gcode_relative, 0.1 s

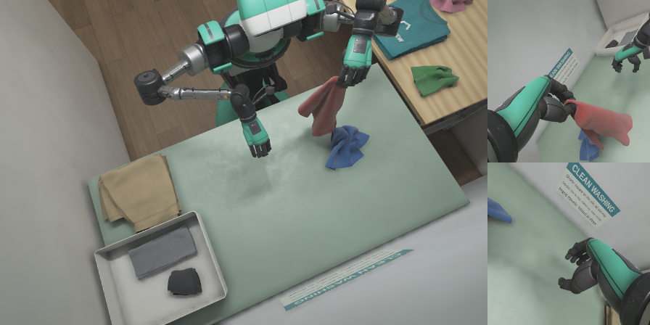R 517 -186 200, 9 1 -100, 99 10 9, 43, tips 15 18 124, 21 76 125, 4 76 125, -13 77 122, -28 79 109. L 489 93 406, 20 -14 -97, -81 54 -25, 0, tips 17 -43 123, 24 -57 126, 5 -55 125, -13 -50 121, -28 -52 110. Base. Camera 844 -367 1206, -27 9 -96, 38 92 -2

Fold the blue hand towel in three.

M100 (base) -11.6 -4.1 0.0
